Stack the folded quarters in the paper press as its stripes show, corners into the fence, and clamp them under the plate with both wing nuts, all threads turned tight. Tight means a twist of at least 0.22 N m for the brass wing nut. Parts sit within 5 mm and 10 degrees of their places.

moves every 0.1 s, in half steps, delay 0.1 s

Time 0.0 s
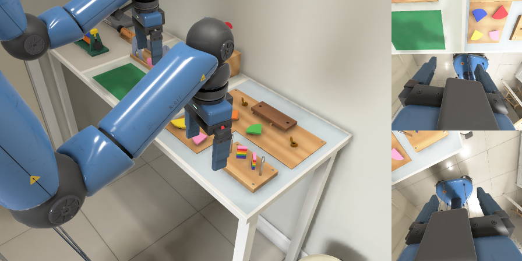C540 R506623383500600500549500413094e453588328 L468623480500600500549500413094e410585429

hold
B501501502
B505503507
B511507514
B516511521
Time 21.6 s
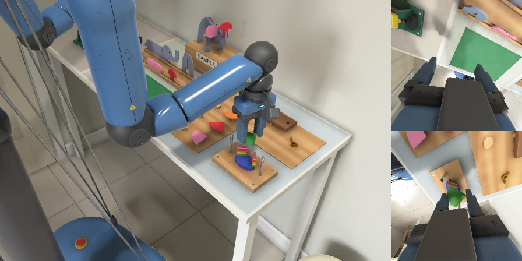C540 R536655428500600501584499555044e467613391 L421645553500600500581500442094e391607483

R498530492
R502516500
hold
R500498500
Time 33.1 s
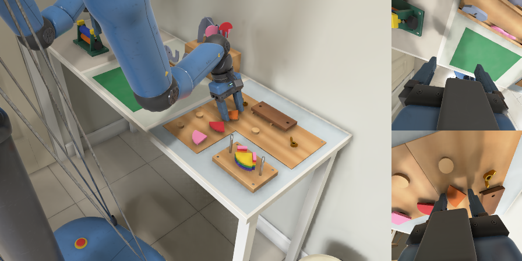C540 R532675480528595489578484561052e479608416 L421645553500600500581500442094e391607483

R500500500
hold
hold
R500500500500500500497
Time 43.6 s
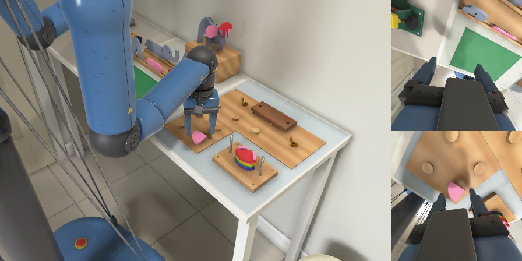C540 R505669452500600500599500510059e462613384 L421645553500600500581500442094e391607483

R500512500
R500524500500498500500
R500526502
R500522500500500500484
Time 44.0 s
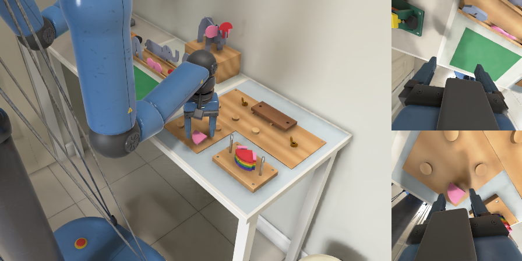C540 R505673452500600500599500511059e462613384 L421645553500600500581500442094e391607483

R500512500
hold
hold
hold
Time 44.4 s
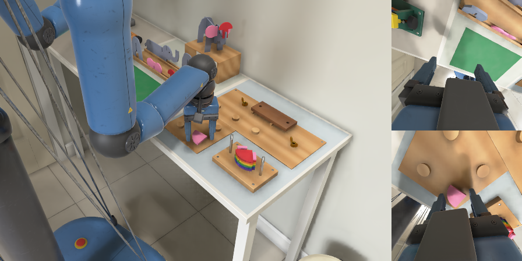C540 R505675452500600500599500511052e462613384 L421645553500600500581500442094e391607483

hold
R500500500500500500497
hold
R500496500
R500482500
R502460498500498500500
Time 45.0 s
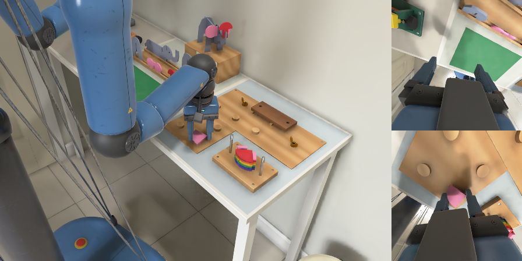C540 R505674452500600500599500511044e462613384 L421645553500600500581500442094e391607483

R509430490500486500500
R523410479500472500500
R548422458498462500500
R571448436498456500500
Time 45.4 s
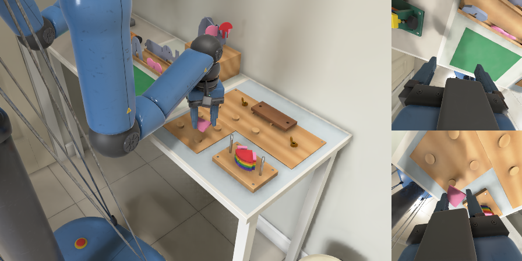C540 R509658449500600501597500525044e461613384 L421645553500600500581500442094e391607483

R586476424500454500500
R590494417500456500500
R586510422498460498500
R575522432498466498500
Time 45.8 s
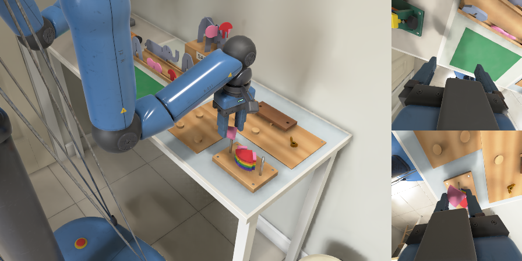C540 R529654430500600501581500559044e463613389 L421645553500600500581500442094e391607483

R546530458498480498500
R517534483498492498500
R502524496
hold
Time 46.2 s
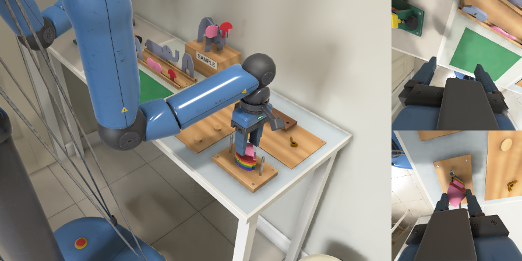C540 R535660425500600500575500566044e464613390 L422645553500600500581500442094e391607483

R500500500500500500500
hold
R502502500
R502510500
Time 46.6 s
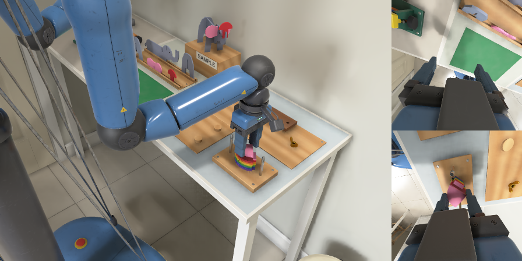C540 R535661425500600500575500566044e464613390 L421645553500600500581500442094e391607483

R502516500
R502516500
R502514502500500500512
hold
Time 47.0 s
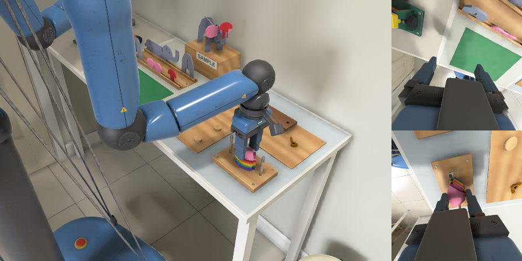C540 R536664425500600500575500566044e464613390 L421645553500600500581500442094e391607483

hold
hold
R500498500
R500484500
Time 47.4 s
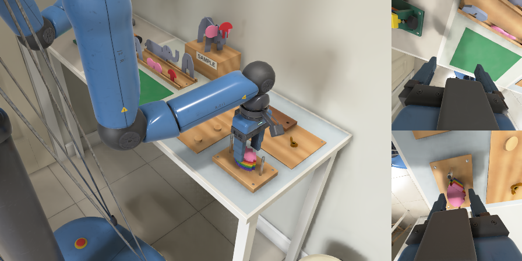C540 R536664425500600500575500566056e464613390 L421645553500600500581500442094e391607483

R502466504
R513452525
R527450551500500500516
R542470576
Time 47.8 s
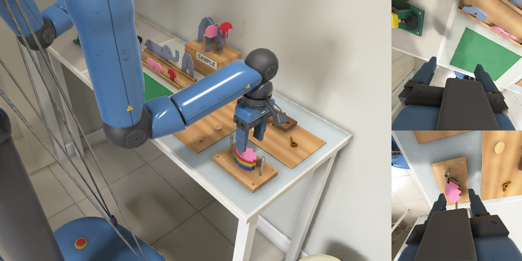C540 R539655431500600500575500566056e470613393 L421645553500600500581500442094e391607483

R553496595
R555516601
R553528599
R553534599
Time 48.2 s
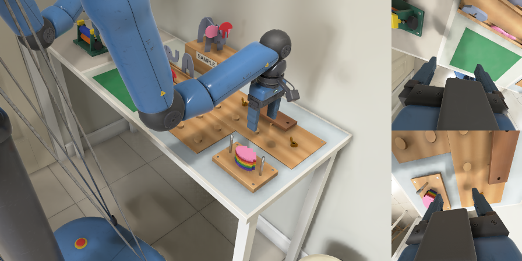C540 R549657450500600499575501566072e483611402 L422645553500600500581500442094e391607483

R553536597
R551536594
R546534586
R533526564
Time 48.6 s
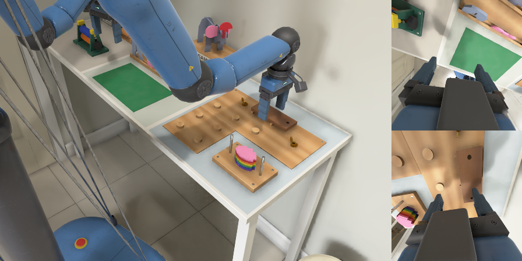C540 R561665473500600499575501566072e501600421 L421645553500600500581500442094e391607482

R522516539
R511508515
R502502502
hold
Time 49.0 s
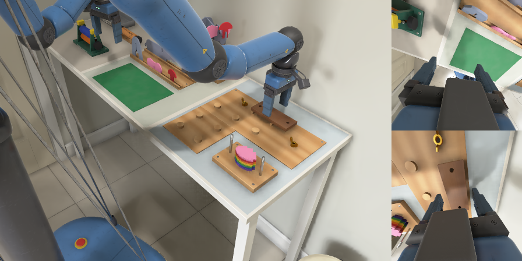C540 R564668479500600500575500566072e505596426 L421645553500600500581500442094e391607483

hold
R500516500
R498530500502502500500
R498532500
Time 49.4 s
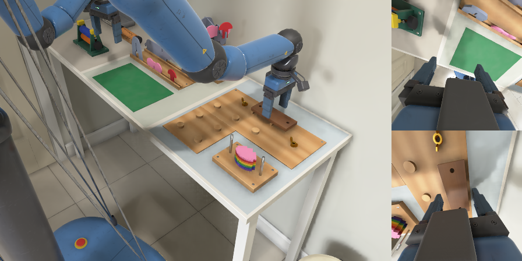C540 R564671479500600500575500566072e506596426 L421645553500600500581500442094e391607482

R500528500500500500481
R500516500
hold
hold
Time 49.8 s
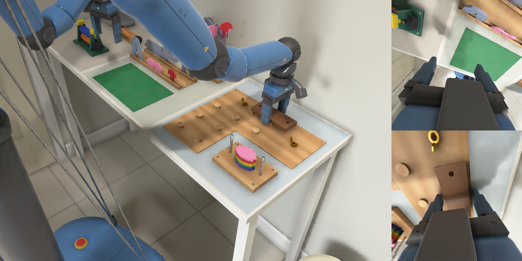C540 R564675478500600500575500566072e506595427 L421645553500600500581500442094e391607483

hold
hold
R500496500500500500496
R500482500
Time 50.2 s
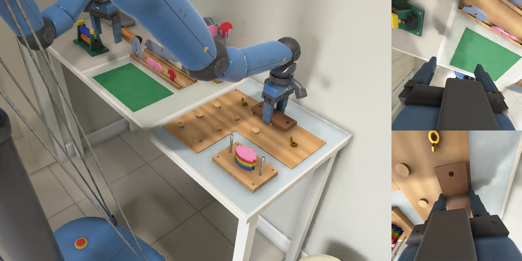C540 R564675479500600500575500566055e506595427 L421645553500600500581500442094e391607483

R498466494
R485452471
R469440443
R456442420
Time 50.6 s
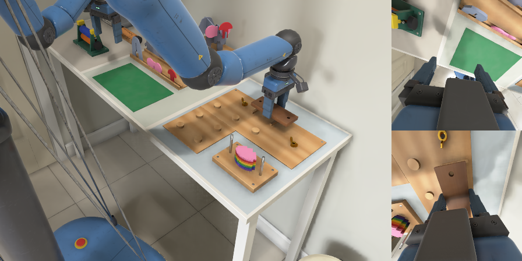C540 R562667474500600501575499566055e503599423 L422645553500600500581500442094e391607483

R449448408
R447456405
R447464401
R445478399
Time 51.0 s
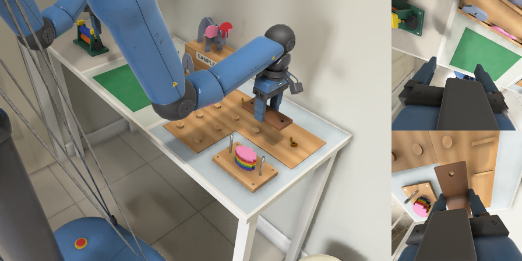C540 R551655454501600501575499566055e489608408 L421645553500600500581500442094e391607483

R443492397
R445498401
R449502408
R465508434
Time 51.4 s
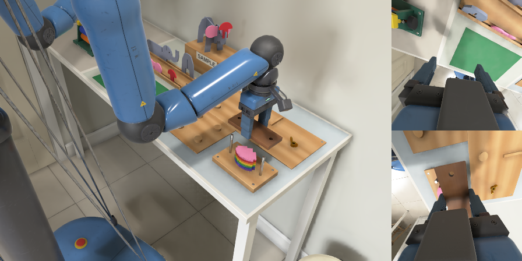C540 R539653432500600501575499566055e473613395 L421645553500600500581500442094e391607483

R480510461
R491508482
hold
hold
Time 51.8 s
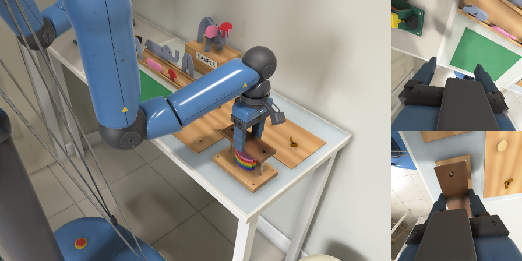C540 R535655425500600500575500566055e465613390 L421645553500600500581500442094e391607483

hold
R500504500
R502508500
R502512500
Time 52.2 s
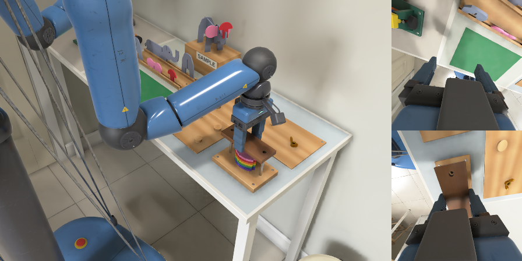C540 R535656425500600500575500566055e465613390 L421645553500600500581500442094e391607483

R502514500
R500516500
R498520500
R498522500
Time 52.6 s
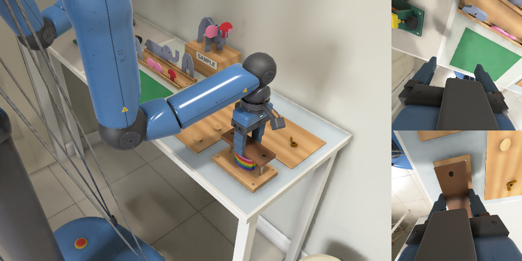C540 R536659425500600500575500566055e465613390 L421645553500600500581500442094e391607483

R500520500500500500513
hold
R500502498
hold
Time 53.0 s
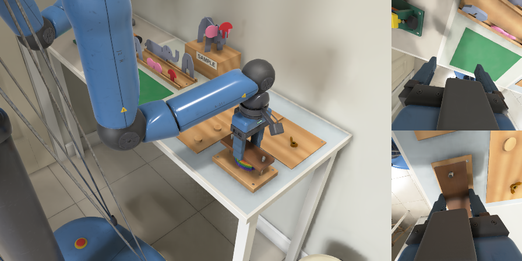C540 R535663425500600500575500566055e464613390 L421645553500600500581500442094e391607483

hold
hold
R500498500
R500484500
R500468506500502500462
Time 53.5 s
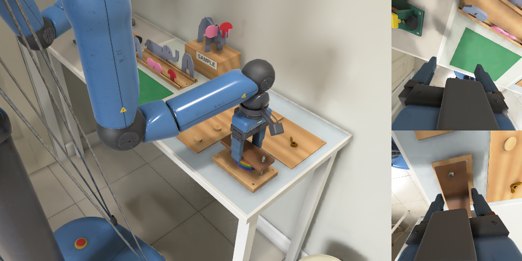C540 R535663425500600500575500566068e464613390 L421645553500600500581500442094e391607483

R504458532500504500500
R507456562500506500500
R510474590500510500500
R513494607500512500500
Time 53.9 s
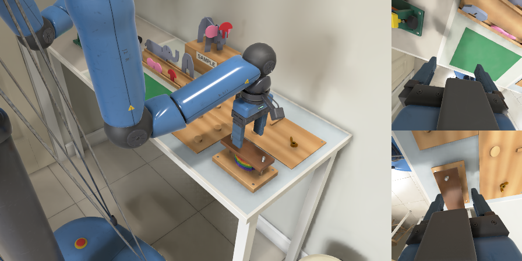C540 R536654434501600500578499563060e472613394 L421645553500600500581500442094e391607483

R514506613500512500500
R512514614500514500500
R512524612502514500500
R511530610502512500500
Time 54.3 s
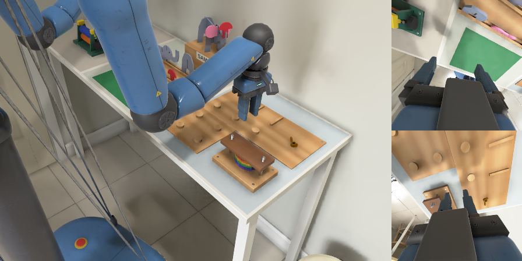C540 R539655456500600499583500555030e480611404 L422645553500600500581500442094e391607483

R513532609502512500500
R513532607502514500500
R513532603502514500500
R511530596502512500500
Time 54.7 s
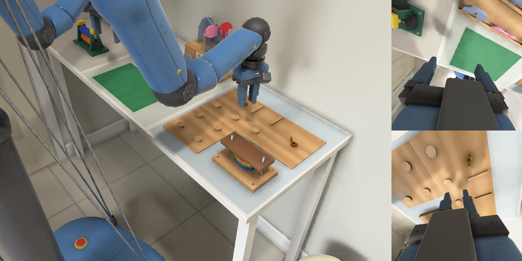C540 R541663483500600499589500546030e492603424 L421645553500600500581500442094e391607482

R508522572502508500500
R506512544502504500500
R505506518
hold
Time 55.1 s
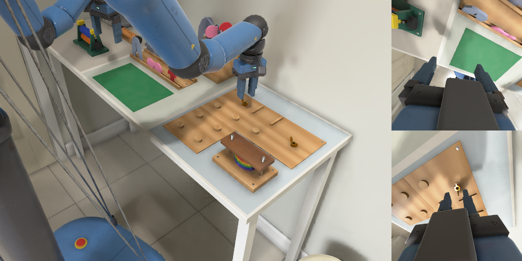C540 R543667497500600500591500541030e496597433 L421645553500600500581500442094e391607483

hold
hold
R498512500
R498524500
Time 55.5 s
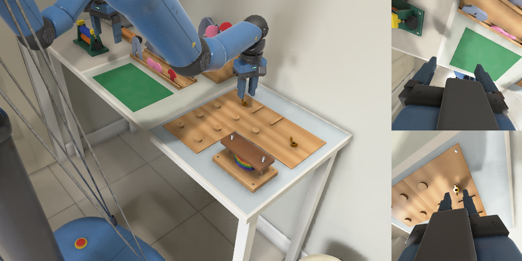C540 R543667497500600500591500541030e497596433 L421645553500600500581500442094e391607482

R498528500
R500528500
R500526500
R500522498500500500483
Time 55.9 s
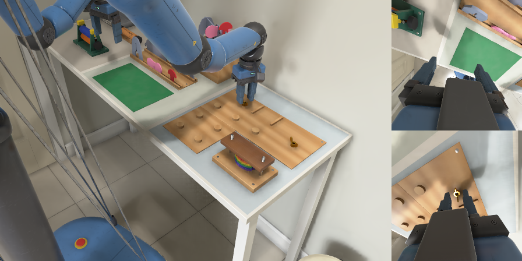C540 R543674497500600500591500541030e498595435 L421645553500600500581500442094e391607483

R498512498
hold
hold
hold
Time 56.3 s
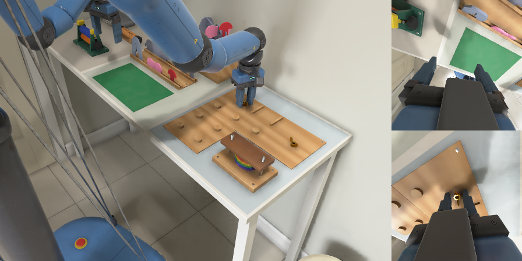C540 R543676497500600500591500541026e498595435 L421645553500600500581500442094e391607483

hold
R500496500
R500482500
R500464496
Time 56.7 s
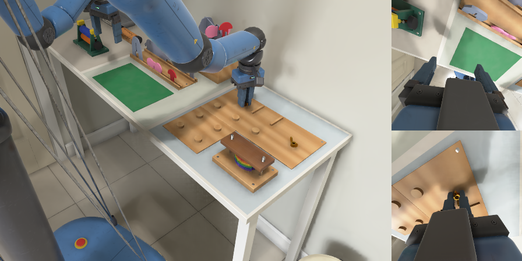C540 R543676497500600500591500541015e498595435 L421645553500600500581500442094e391607483

R493450470
R483440441
R476446413
R471458393
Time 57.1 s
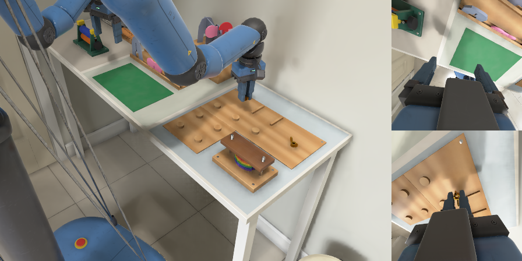C540 R541666491500600500591500541015e493601427 L422645553500600500581500442094e391607483

R468464385
R468464385
R468468385
R468474385
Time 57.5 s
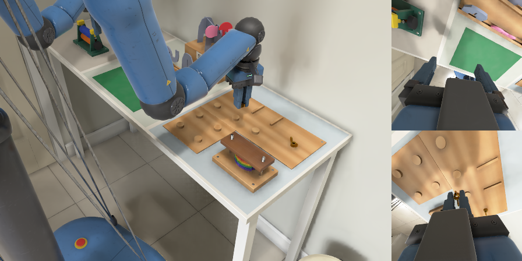C540 R535657467500600501591499541015e481610408 L421645553500600500581500442094e391607483

R468484385
R471494391
R478504417
R485510449
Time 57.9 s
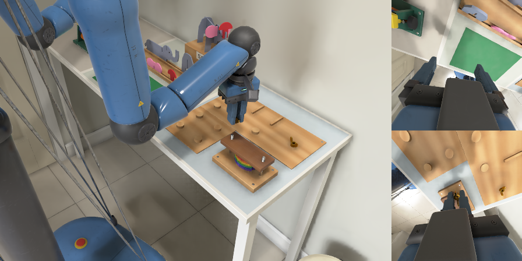C540 R528653442500600501591500541015e468613392 L421645553500600500581500442094e391607483

R493510476
hold
R502500500498500500500
hold
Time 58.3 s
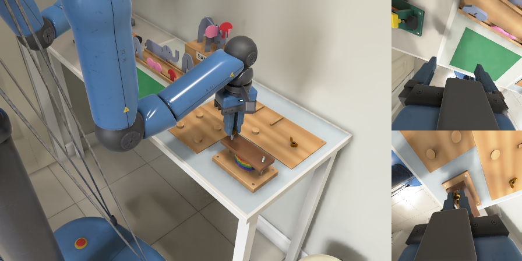C540 R526654435500600500591500541015e463613389 L421645553500600500581500442094e391607483

R500500498
R500506498
R500510498
R500512498
